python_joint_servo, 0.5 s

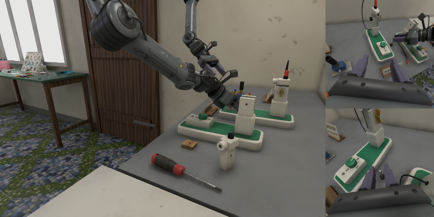R joints 22 4 -84 63 19 -22 -141, 439 152 876, 63 52 -58, 63 -77 0, 27. L joints -8 82 -73 111 37 4 -129, 284 358 979, 71 -42 -57, -51 -86 0, 63. Torso joints 640. Base. Camera 530 -627 1127, -48 82 -32, 87 50 -2
right.servo_j([0.392, 0.075, -1.461, 1.102, 0.325, -0.386, -2.464])
right.gripper.move(0.027)
left.servo_j([-0.147, 1.435, -1.273, 1.932, 0.645, 0.073, -2.246])
left.gripper.move(0.063)
torso.move(0.640)
base.move(0.000, 0.000, 0.000)

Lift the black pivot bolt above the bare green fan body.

right.servo_j([0.393, -0.005, -1.466, 0.933, 0.335, -0.307, -2.441])
right.gripper.move(0.019)
